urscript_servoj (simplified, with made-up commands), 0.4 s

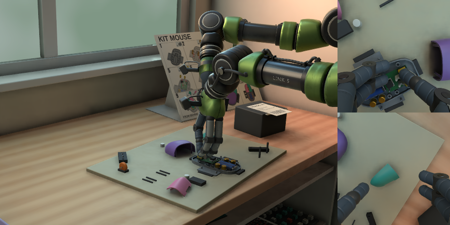R joints -18 21 72 39 -100 81, 532 -1 92, 0 0 -100, 52 -86 0, 71, tips 0 -44 146, 12 43 146, -12 43 147. L joints -8 -16 106 12 -51 149, 431 169 51, 7 12 -99, 85 -53 0, 14, tips 0 16 146, 12 -14 146, -12 -15 147. Torso joints 698. Base. Camera -137 1069 457, 58 -77 -29, -79 -61 3
right: servoj([-0.3170, 0.3587, 1.2494, 0.6859, -1.7399, 1.4162])
right: rq_move(112)
right: set_thumb([0.000, -0.044, 0.146])
right: set_index([0.012, 0.043, 0.146])
right: set_middle([-0.012, 0.043, 0.147])
left: servoj([-0.1479, -0.2765, 1.8531, 0.2055, -0.8935, 2.6062])
left: rq_move(227)
left: set_thumb([0.000, 0.016, 0.146])
left: set_index([0.012, -0.014, 0.146])
left: set_middle([-0.012, -0.015, 0.147])
set_torso([0.698])
set_base([0.000, 0.000, 0.0000])

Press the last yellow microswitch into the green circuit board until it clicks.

right: servoj([-0.3170, 0.3611, 1.2449, 0.6856, -1.7388, 1.4155])
right: rq_move(111)
right: set_thumb([0.000, -0.044, 0.145])
right: set_index([0.012, 0.044, 0.146])
right: set_middle([-0.012, 0.044, 0.147])
left: servoj([-0.1469, -0.2726, 1.7990, 0.2090, -0.8443, 2.6010])
left: set_index([0.012, -0.014, 0.147])
set_base([0.000, 0.000, -0.0001])
